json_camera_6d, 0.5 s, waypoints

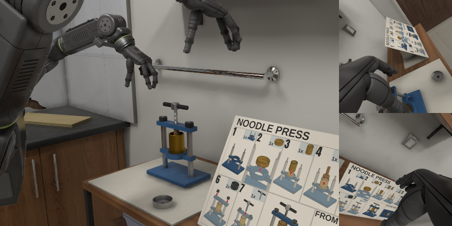R 83 -136 833, 4 98 22, 95 -10 28, 81, tips 13 -10 103, 18 89 104, 3 90 105, -11 90 102, -24 88 86. L -90 -85 1204, 5 97 22, -85 -7 52, 77, tips 12 6 104, 20 -82 107, 5 -85 105, -8 -34 56, -18 -33 50. Base. Camera 515, -4 -97 -22
{"right": {"position": [0.083, -0.136, 0.833], "rotation": [-0.300, -0.196, 0.934, 0.953, -0.105, 0.285], "gripper": 0.081, "thumb": [0.013, -0.010, 0.103], "index": [0.018, 0.089, 0.104], "middle": [0.003, 0.090, 0.105], "ring": [-0.011, 0.090, 0.102], "little": [-0.024, 0.088, 0.086]}, "left": {"position": [-0.090, -0.085, 1.204], "rotation": [-0.522, 0.218, -0.825, -0.851, -0.073, 0.520], "gripper": 0.077, "thumb": [0.012, 0.006, 0.104], "index": [0.020, -0.082, 0.107], "middle": [0.005, -0.085, 0.105], "ring": [-0.008, -0.034, 0.056], "little": [-0.018, -0.033, 0.050]}, "base": [0.000, 0.000, 0.000]}

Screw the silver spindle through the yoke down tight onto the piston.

{"right": {"position": [0.083, -0.136, 0.833], "rotation": [-0.301, -0.196, 0.933, 0.953, -0.106, 0.285], "gripper": 0.081, "thumb": [0.013, -0.010, 0.103], "index": [0.018, 0.089, 0.104], "middle": [0.003, 0.090, 0.105], "ring": [-0.011, 0.090, 0.102], "little": [-0.024, 0.088, 0.086]}, "left": {"position": [-0.092, -0.086, 1.200], "rotation": [-0.532, 0.211, -0.820, -0.846, -0.078, 0.528], "gripper": 0.078, "thumb": [0.012, 0.007, 0.104], "index": [0.020, -0.085, 0.105], "middle": [0.005, -0.085, 0.105], "ring": [-0.008, -0.034, 0.056], "little": [-0.018, -0.033, 0.051]}, "base": [0.000, 0.000, 0.000]}
